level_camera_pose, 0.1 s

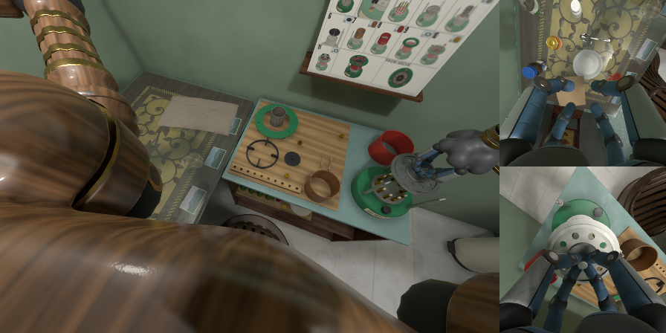R 603 526 233, 0 100 0, -90 0 44, 14, tips 0 -17 178, 17 0 179, 0 16 179, -16 0 179. L -695 346 171, 0 100 0, 76 0 65, 50, tips 0 35 179, 35 0 178, 0 -35 178, -34 0 178. Base. Camera 1556, 0 91 42, 100 0 0
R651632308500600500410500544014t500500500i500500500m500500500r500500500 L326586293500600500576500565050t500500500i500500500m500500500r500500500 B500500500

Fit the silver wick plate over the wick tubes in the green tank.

R653642306500600500410500544000t500515492i478500487m500477487r522500487 L326586293500600500576500565051
